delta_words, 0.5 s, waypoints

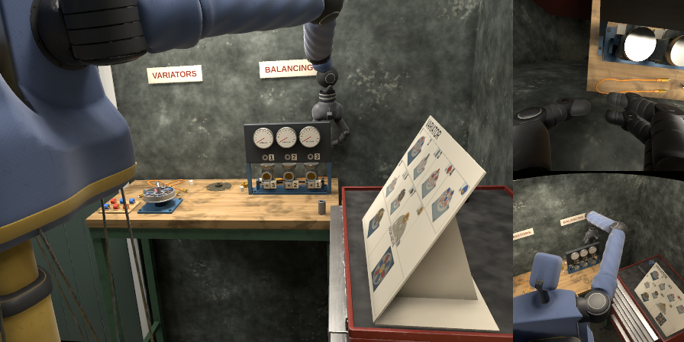R 240 439 1655, 1 99 11, -99 0 11, 22, tips 0 -23 158, 15 21 160, -15 21 160. Base. Camera 579, -2 30 95, 100 7 0

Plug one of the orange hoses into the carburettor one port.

R left 1 down 66 away 4 tipaway 0 open 1t500499500i500502500m500502500 B500500500
